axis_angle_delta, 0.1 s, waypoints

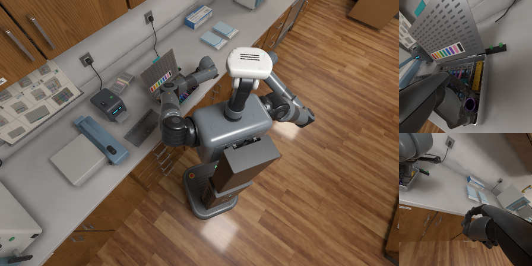R 460 -370 174, 0 0 -100, 100 0 0, 0, tips 35 77 94, 29 110 121, 6 40 64, -13 37 60. L 580 -43 41, -6 -12 -99, -27 -95 13, 20, tips 17 -21 124, 26 -71 125, 6 -44 71, -13 -40 63. Base. Camera -256 279 1121, 40 -19 -90, -36 -93 4

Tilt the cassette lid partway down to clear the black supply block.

right position: -0.1 0.0 0.0; rotation: 0.68 -0.16 0.71 0.5; thumb: 0.1 0.0 0.2; index: 0.0 0.0 0.0; middle: 0.0 0.0 0.0; ring: 0.0 0.0 0.0
left position: -1.1 1.2 5.2; rotation: 0.04 -0.05 -1.00 15.5; gripper: 1.2; thumb: 0.0 -0.8 -0.2; index: -0.1 0.9 -0.1; middle: 0.0 0.0 0.3; ring: 0.0 0.0 0.3
base: 0.0 0.0 0.0
